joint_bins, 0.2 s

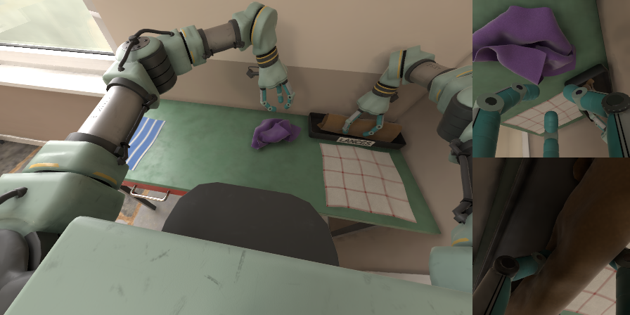R joints 95 30 -119 37 -97 101 -26, 629 -384 777, -10 0 -100, -99 3 10, 46, tips 0 -6 145, 36 24 147, -36 25 147. L joints 94 11 -86 68 -101 89 27, 583 -62 885, -1 -43 -91, 100 -4 1, 33, tips 0 25 146, 21 -12 147, -21 -12 147. Torso joints 220. Base. Head 10 56. Camera 98 10 1243, 55 10 -83, 17 -99 0

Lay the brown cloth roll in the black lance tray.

127 130 131 133 128 120 134 56 128 128 128 128 128 128 128 128 128 122 132 133 130 131 122 131 60 128 128 128 128 128 128 128 128 128 128 128 128 128 128 128
